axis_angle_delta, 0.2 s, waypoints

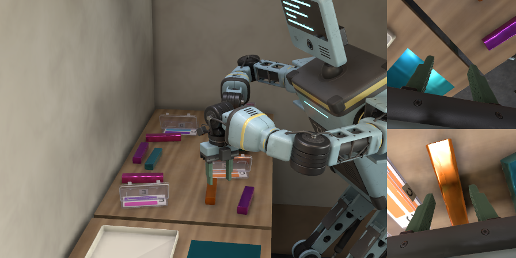R 354 -314 45, -1 -1 -100, -42 -91 1, 55. L 546 115 159, -1 1 -100, -99 -17 1, 55. Base. Camera 1060 1621 950, -26 -89 -37, -96 28 0

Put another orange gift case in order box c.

right position: 0.0 0.0 -1.0; rotation: 0.09 -0.61 -0.79 0.4
left position: 0.0 0.0 0.0; rotation: 0.28 0.74 -0.62 0.2
